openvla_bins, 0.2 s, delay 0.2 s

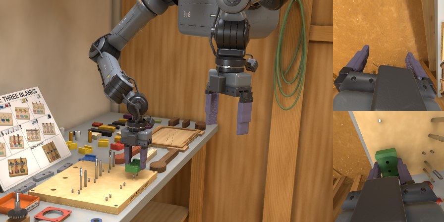R -104 180 1616, -4 97 22, -94 -11 31, 43. L 138 30 1106, -4 98 21, -59 -19 78, 94. Base. Camera 1456, 4 -98 -22

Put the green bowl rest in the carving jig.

128 128 128 128 128 128 90 128 128 128 128 128 128 255 128 128 128
